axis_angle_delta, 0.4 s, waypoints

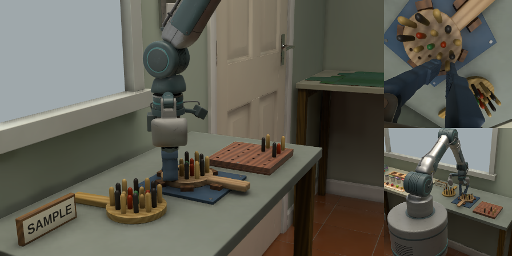R 645 -20 858, 0 0 -100, -44 90 1, 16. Base. Camera 235 839 1200, 37 -90 -25, -93 -38 -2

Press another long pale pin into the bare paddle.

position: 0.0 0.0 2.8; rotation: -0.25 0.97 0.06 0.1
base: 0.0 0.0 0.0
